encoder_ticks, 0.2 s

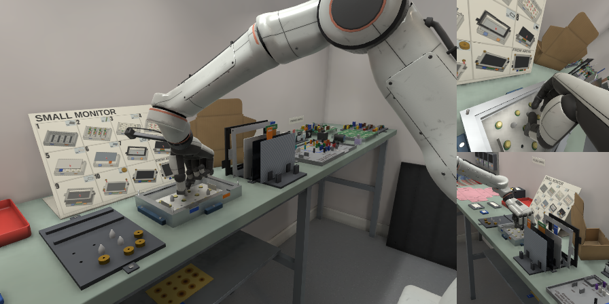R joints -9 30 88 -62 64 74, 739 -17 23, 2 -3 -100, 52 -85 3, 0, tips 25 51 153, 26 83 157, 9 61 103, -14 57 92, -31 55 83. Torso joints 405. Base. Camera 129 449 339, 66 -70 -25, -73 -68 -2
1947,2384,3046,1339,2780,2890,0,25,51,153,26,83,157,9,61,103,-14,57,92,-31,55,83,405,0,0,2048

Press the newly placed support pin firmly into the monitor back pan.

1928,2377,3033,1336,2820,2883,11,25,43,155,25,86,157,9,62,105,-14,57,94,-30,55,84,405,0,0,2048
